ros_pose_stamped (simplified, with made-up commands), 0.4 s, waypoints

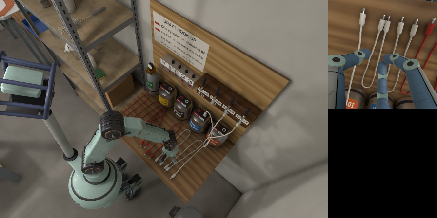R 320 -276 134, -3 -11 -99, 38 92 -11, 19, tips 0 -33 146, 9 5 146, -8 5 146. Base. Camera 4 -505 1444, 36 33 -87, 68 -74 0
pose: {position: {x: 0.3205, y: -0.2761, z: 0.1344}, orientation: {x: -0.194, y: -0.980, z: 0.055, w: 0.003}}
gripper: {position: 0.0194}
thumb: {thumb_x: 0.0000, thumb_y: -0.0334, thumb_z: 0.1465}
index: {index_x: 0.0086, index_y: 0.0050, index_z: 0.1464}
middle: {middle_x: -0.0084, middle_y: 0.0049, middle_z: 0.1464}
base: {forward: 0.0000, left: 0.0000, turn_left: 0.000}

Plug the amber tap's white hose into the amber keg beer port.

pose: {position: {x: 0.2691, y: -0.3468, z: 0.0734}, orientation: {x: -0.052, y: -0.979, z: -0.026, w: 0.194}}
thumb: {thumb_x: 0.0000, thumb_y: -0.0331, thumb_z: 0.1463}
index: {index_x: 0.0090, index_y: 0.0047, index_z: 0.1463}
middle: {middle_x: -0.0085, middle_y: 0.0048, middle_z: 0.1471}
